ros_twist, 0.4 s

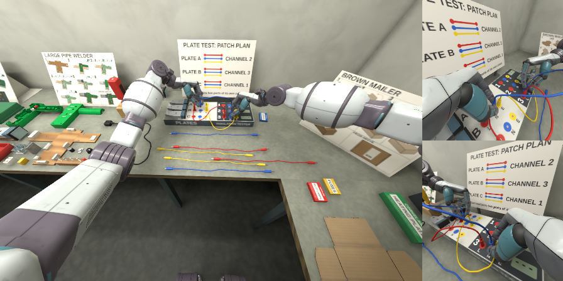R 825 -86 856, -14 58 -81, 97 25 2, 0, tips 21 45 152, 25 71 155, 9 56 78. L 882 96 875, -38 -48 -79, -81 59 3, 0, tips 21 -44 153, 24 -70 155, 9 -55 79. Base. Camera 222 3 1353, 63 3 -78, 4 -100 0

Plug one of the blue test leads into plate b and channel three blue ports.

right_twist: {linear: {x: 0.000, y: 0.000, z: 0.000}, angular: {x: 0.00, y: 0.00, z: 0.00}}
right_gripper: {position: 0.000}
right_thumb: {thumb_x: 0.000, thumb_y: 0.000, thumb_z: 0.000}
right_index: {index_x: 0.000, index_y: 0.000, index_z: 0.000}
right_middle: {middle_x: 0.000, middle_y: 0.000, middle_z: 0.000}
left_twist: {linear: {x: -0.001, y: 0.000, z: -0.036}, angular: {x: 0.00, y: 0.00, z: 0.00}}
left_gripper: {position: 0.000}
left_thumb: {thumb_x: 0.000, thumb_y: 0.000, thumb_z: 0.000}
left_index: {index_x: 0.000, index_y: 0.000, index_z: 0.000}
left_middle: {middle_x: 0.000, middle_y: 0.000, middle_z: 0.000}
cmd_vel: {linear: {x: 0.000, y: 0.000}, angular: {z: 0.000}}
